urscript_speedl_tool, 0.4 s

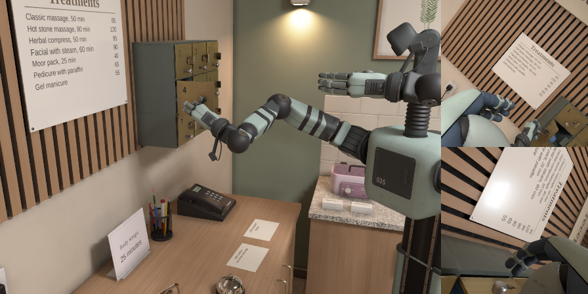R -95 245 1239, -44 -8 90, -64 -67 -37, 34, tips 13 16 105, 20 62 105, 6 63 105, -8 34 55. L 283 102 937, -36 -3 93, 93 -4 36, 81, tips 13 10 103, 18 -89 104, 3 -89 105, -11 -90 102. Camera 726, 0 28 96, 100 0 0

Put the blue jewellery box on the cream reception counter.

speedl(in_tool([-0.017, 0.005, -0.081, -0.77, 0.75, -0.18]), a=5) # right
rq_move(146) # right
set_thumb([0.000, -0.004, 0.000]) # right
set_index([0.000, 0.000, 0.000]) # right
set_middle([0.000, 0.003, 0.000]) # right
set_ring([0.000, 0.000, 0.000]) # right
speedl(in_tool([0.000, 0.001, 0.000, 0.00, 0.00, 0.00]), a=5) # left
rq_move(0) # left
set_thumb([0.000, 0.000, 0.000]) # left
set_index([0.000, 0.000, 0.000]) # left
set_middle([0.000, 0.000, 0.000]) # left
set_ring([0.000, 0.000, 0.000]) # left
